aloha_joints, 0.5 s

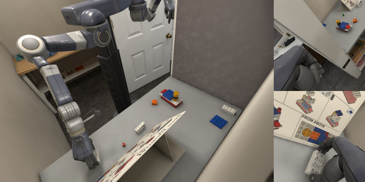R joints 105 95 -131 83 80 -14 29, 296 -642 59, 0 0 -100, 79 -61 0, 57, tips 15 11 124, 25 83 125, 7 84 125, -10 41 57, -22 41 52. L joints 99 77 -43 123 116 -100 -10, 282 300 349, 1 0 -100, -77 64 0, 0, tips 21 -44 80, 17 -48 125, 6 -43 75, -10 -41 66, -23 -38 59. Torso joints 654. Base. Camera 649 -700 651, -45 58 -67, 85 51 -13
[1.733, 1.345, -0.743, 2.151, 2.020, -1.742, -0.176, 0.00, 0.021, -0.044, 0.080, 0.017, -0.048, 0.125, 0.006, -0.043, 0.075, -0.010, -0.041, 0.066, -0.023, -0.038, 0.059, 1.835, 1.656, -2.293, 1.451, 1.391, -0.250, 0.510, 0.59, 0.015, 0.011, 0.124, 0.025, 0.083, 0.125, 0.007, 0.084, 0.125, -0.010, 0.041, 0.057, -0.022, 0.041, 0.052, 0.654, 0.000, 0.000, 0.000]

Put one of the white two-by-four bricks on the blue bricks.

[1.733, 1.342, -0.745, 2.152, 2.018, -1.742, -0.177, 0.00, 0.022, -0.045, 0.081, 0.017, -0.048, 0.125, 0.006, -0.043, 0.075, -0.010, -0.040, 0.066, -0.023, -0.038, 0.059, 1.845, 1.704, -2.214, 1.759, 1.133, -0.314, 0.633, 0.44, 0.018, 0.053, 0.112, 0.023, 0.061, 0.122, 0.006, 0.061, 0.119, -0.011, 0.042, 0.057, -0.021, 0.041, 0.051, 0.655, 0.000, 0.000, 0.000]
